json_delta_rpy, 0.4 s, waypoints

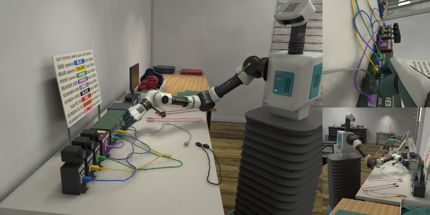R 597 -534 853, 49 -46 -74, 77 62 12, 5, tips 17 33 125, 16 60 125, 7 46 62, -10 43 56, -22 42 51. Base. Camera 1225 519 1325, -61 -74 -28, -78 63 2

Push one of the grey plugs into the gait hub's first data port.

{"arm": {"position": {"x": 1.3, "y": -0.7, "z": -0.8}, "rotation": {"roll": 0.1, "pitch": 0.1, "yaw": 0.3}, "grip": 0.00, "thumb": {"thumb_x": 2.0, "thumb_y": 15.0, "thumb_z": -4.6}, "index": {"index_x": 2.6, "index_y": -14.3, "index_z": -5.1}, "middle": {"middle_x": 0.0, "middle_y": 0.1, "middle_z": 0.0}, "ring": {"ring_x": -0.1, "ring_y": 0.3, "ring_z": -0.1}, "little": {"little_x": 0.4, "little_y": 0.0, "little_z": 0.0}}, "base": {"forward": -0.1, "left": -0.1, "turn_left": 0.0}}
